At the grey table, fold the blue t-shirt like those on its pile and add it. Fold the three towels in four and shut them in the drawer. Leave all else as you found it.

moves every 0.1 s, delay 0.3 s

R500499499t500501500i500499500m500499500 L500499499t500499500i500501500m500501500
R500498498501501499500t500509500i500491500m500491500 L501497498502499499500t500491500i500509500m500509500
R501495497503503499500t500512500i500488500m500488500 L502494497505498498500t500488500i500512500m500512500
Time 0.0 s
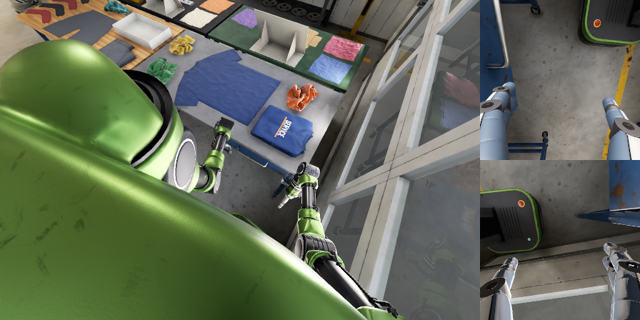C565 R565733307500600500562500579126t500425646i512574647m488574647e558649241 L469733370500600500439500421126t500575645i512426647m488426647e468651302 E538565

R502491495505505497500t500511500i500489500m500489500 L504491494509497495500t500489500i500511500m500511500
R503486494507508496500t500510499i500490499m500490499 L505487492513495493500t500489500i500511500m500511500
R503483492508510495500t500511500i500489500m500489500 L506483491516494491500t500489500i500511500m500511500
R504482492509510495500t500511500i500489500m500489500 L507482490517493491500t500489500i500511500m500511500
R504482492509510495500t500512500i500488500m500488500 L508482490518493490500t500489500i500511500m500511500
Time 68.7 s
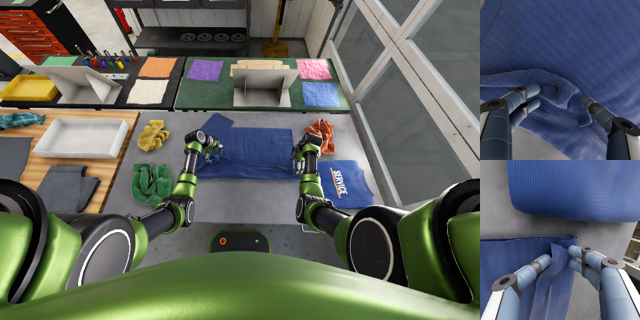C562 R579722354499592460519461410026t500478645i512521647m488521646e562650275 L461717374500600495578503563060t500539646i512462647m488462647e445649279 E500562

R500503515522500500500 L498492502503500500500
R501503517519500500500 L498492503504500500500
R500502518514500500500 L498492504504500500500
R500500520509500500500 L498493504504500500500
R500500521506500500500 L498493505504500500500
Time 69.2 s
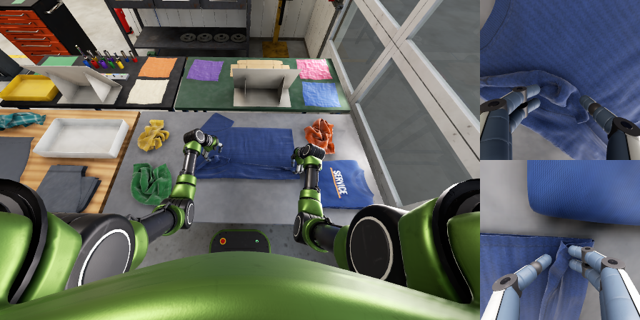C562 R579723359499600491519491402025t500478645i512521647m488521646e560653264 L461714375500600499578500563060t500539646i512462647m488462647e445649278 E500562

R500499522504500500500 L498494505504500500500
R500499521503500499500 L498494505504500500500
R500498520503500499500 L497493505504500500500
R500496519503499500500m500499500 L497492505504500500500
R500491517504498500500 L496492506504500500500
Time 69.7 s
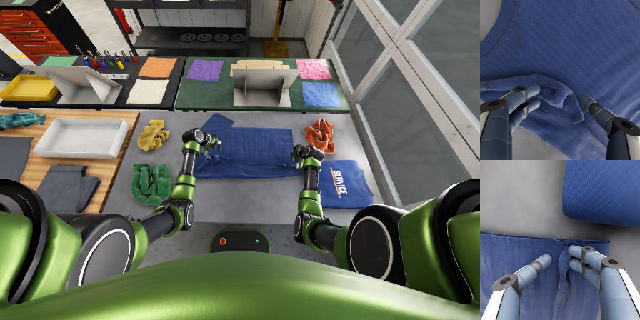C562 R579723368499600502519503402025t500479645i512521647m488521646e561652268 L460711378500600505578497563060t500539646i512462647m488462647e445649277 E500562

R499486514505496500500 L495492507504500500500
R498483511506495499500 L494491509504500500500
R497481510506494499500 L494491509505500500500
R497480509506493499500 L494491509505500500500
R497481508506493499500 L494491508504500500500
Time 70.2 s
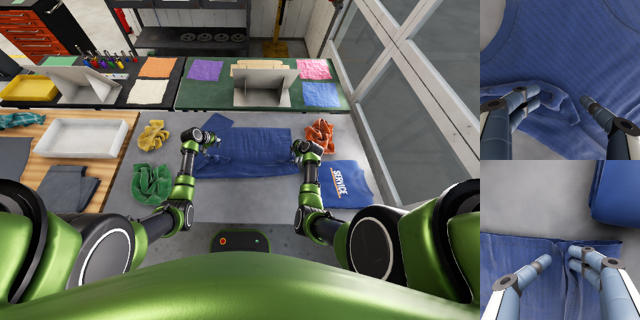C562 R579720376500600508522508403025t500479645i512521647m488520646e561651272 L458708381500599511578493562060t500539646i512462647m488462647e445649277 E500562

R498483507505494499500 L495492507503500499500
R499487505504496500500 L496494506503500500500
R500492503
L498498501
hold
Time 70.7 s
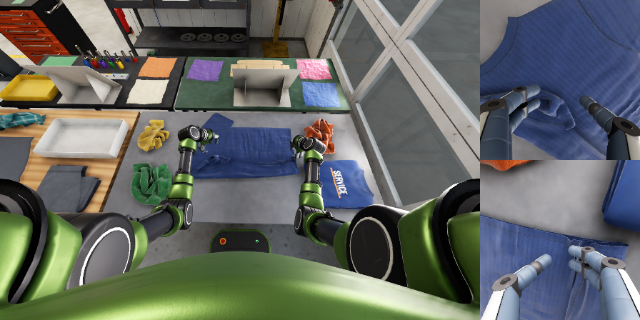C562 R578713380500599516531515406025t500479645i512521647m488520646e561651271 L456705385501599516578489562060t500539646i512462647m488462647e444649278 E500562

hold
L500499499
R499499499
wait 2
R500501495500501500500
R500504490500503500500
R501508484500506501500
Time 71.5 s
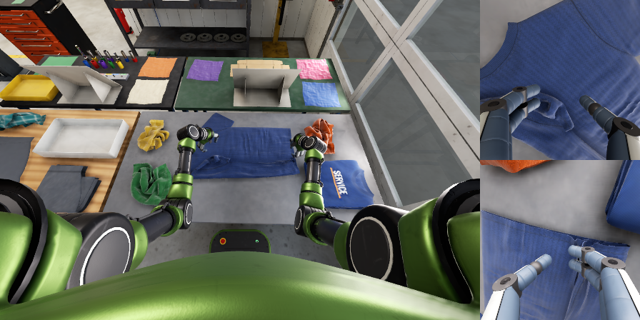C562 R578711381500598517532516407025t500479645i512521647m488520646e562651271 L456704385500598518578489562060t500539646i512462647m488462647e444649278 E500562

R501511479500509501500
R502512477501510501500
R501513476500510501500
R501516479500509501500
R501519483500508501500
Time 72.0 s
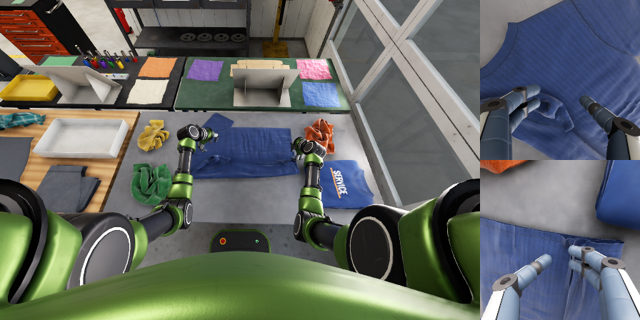C562 R579715375500598517524517404025t500479645i512521647m488520646e560652265 L456704385500598518578489562060t500539646i512462647m488462647e444649278 E500562

R501519487500506501500
R501515492
R500509495
R500505497500501500500
hold
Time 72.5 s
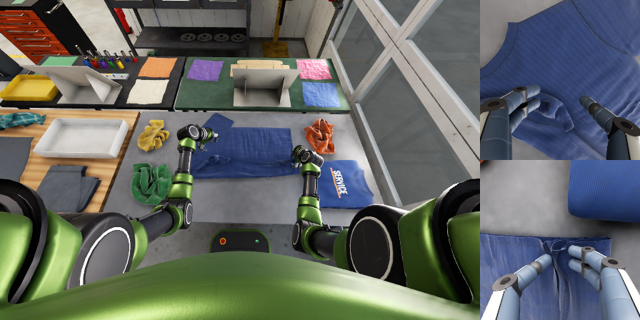C562 R579722368500598517513517402025t500479645i512521647m488520646e558653260 L456704386500598518578489562060t500539646i512462647m488462647e444649278 E500562

hold
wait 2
R499499497
R499499495m500501500
R499499491m500501501
R500499489i500500501
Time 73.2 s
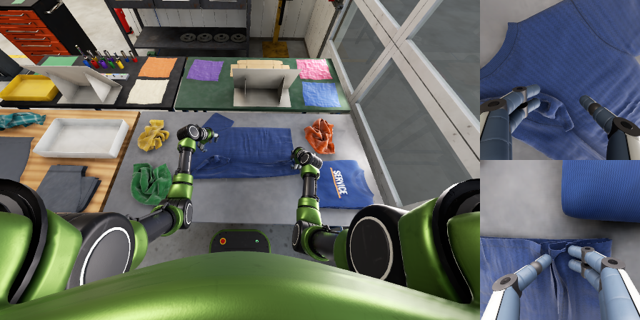C562 R579724368501599517512517402025t500479645i512521646m488520646e558653259 L456704386500598518578489562060t500539646i512462647m488462647e444649278 E500562

R500500487
R500500486
R500500486m500501500
R500500486
R500500488m500502500
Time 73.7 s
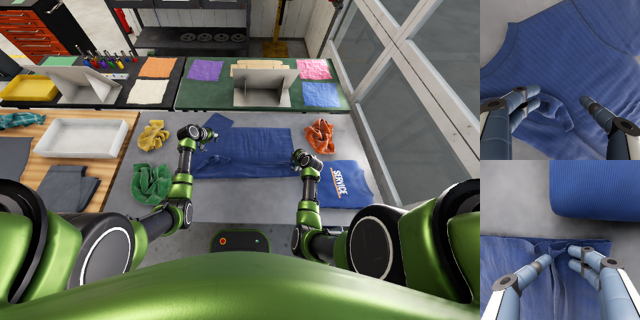C562 R579723364501598517512517402025t500479645i512520647m488520647e557654255 L456704386500598518578489562060t500539646i512462647m488462647e444649278 E500562

R500500491
R500500494
Ri500501499
hold
hold
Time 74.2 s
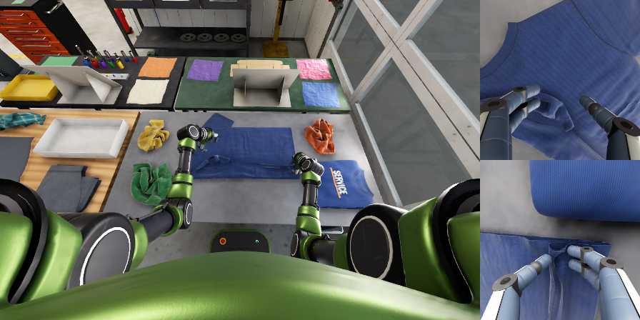C562 R579724359501598517512517402025t500479645i512520647m488520646e556654251 L456704386500598518578489562060t500539646i512462647m488462647e444649278 E500562

Ri500501500
hold
R499496499t500497500i500504501m500505501 L499497502500498499500t500492500i500508500m500509500
R499490500 L498493507499495499500t500488500i500512500m500512500
R499481501499499500500m500505501 L495486515499490498500t500488500i500512500m500512500
R498472501498498500500t500499500i500501500m500501500 L493480524498486498500t500498500i500501500m500501500
R498464505498497500500m500499499 L492476530497483497500t500492498i500506499m500507499
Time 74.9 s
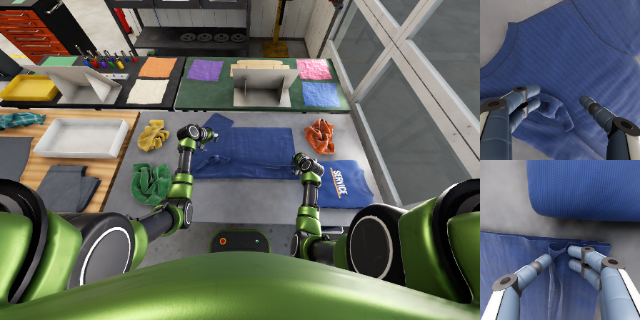C562 R579723359501599517512517402027t500477645i512522646m488522647e556654251 L456704386500598518577488563054t500536646i512465647m488465647e444649279 E500562

R495461509497497500500 L491474533497482497500t500496500i500504500m500504500
R493460518497497500500 L490476533497482497500t500494499i500505499m500505499
R490462527496497500500 L490479531497484498500t500487496i500511497m500511497
R489463534496497500500 L489481530497486499500t500498500i500502500m500502500
R487465537496497500500 L489482529497487499500t500503501i500500501m500499501
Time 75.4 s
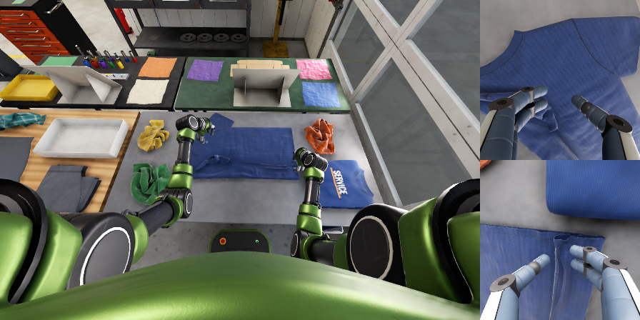C562 R578711361500599514515514402031t500476645i512523647m488523646e557654254 L453695397501599514561489578032t500524645i512475646m488476647e444644290 E500562

R487465538497497500500 L490483529497488499500
R487465539497497500500 L490484528497488499500
R487466539497497500500 L490484528496488500500
R487465539496497500500 L490483527496488500500
R487469535497497500500 L491484525497489499500
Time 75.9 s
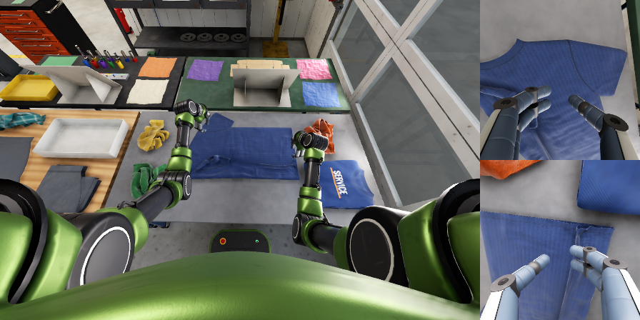C562 R573696376500600509520509402031t500476645i512523647m488523646e560651271 L448688410501600509544492589028t500523645i512478646m488478647e443635304 E500562

R490473529497498500500 L492487520498491499500
R493482519 L494491513499494500500
R496489509 L497494506
L499497501500499500500
hold
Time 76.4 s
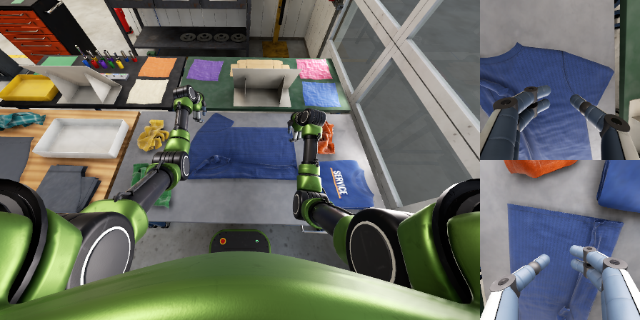C562 R568683390500600504524504403031t500476645i512523647m488523646e561645287 L444682420501600504529496596029t500524645i512478647m488478647e442625315 E500562

hold
hold
hold
B506498500
B516494499
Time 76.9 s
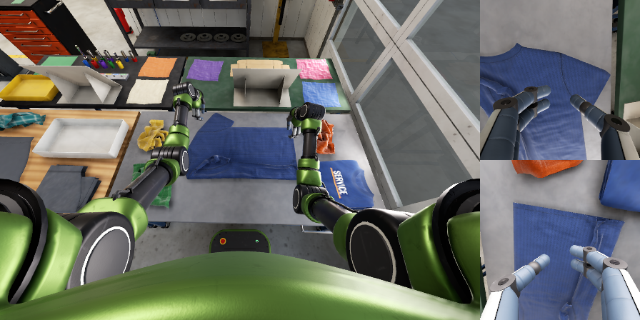C562 R567681392500600503524503403031t500476645i512523647m488523646e561644289 L444681422501600504527496596029t500524645i512478647m488478647e442624316 E500562

L501500500 B527490498
B536487497
B542484496
B545483496
B544483496
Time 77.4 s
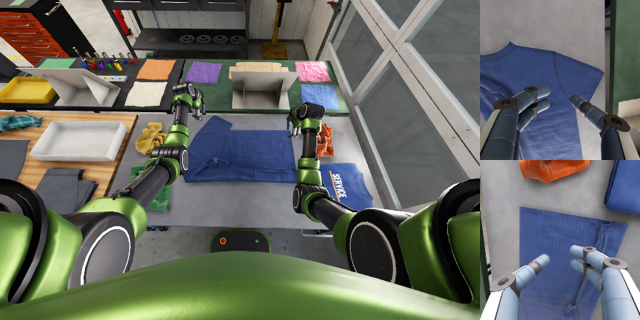C562 R568681394500600504524504403031t500476645i512523647m488523646e561644291 L444681423501600504528496596029t500524645i512478647m488478647e443624319 E500562

B539485497
B532488498
B522492498
B511496499
hold
